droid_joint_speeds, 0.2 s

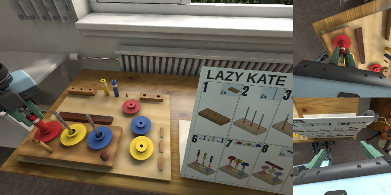R joints 49 115 28 110 -49 115 -147, 320 -418 342, 0 0 -100, 0 -100 0, 110. L joints 147 63 -98 120 102 -94 107, 452 298 123, 0 0 -100, 78 -63 0, 19. Torso joints 249. Base. Head -3 46. Camera 241 -4 409, 69 -3 -72, -5 -100 0

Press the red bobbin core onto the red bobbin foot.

[0.00, 0.00, 0.00, 0.00, 0.00, 0.00, 0.00, 0.00, 0.00, 0.00, 0.00, 0.00, -0.01, 0.00, 0.00, 0.69, 0.000, 0.000, 0.000, 0.00, 0.00, 0.00]
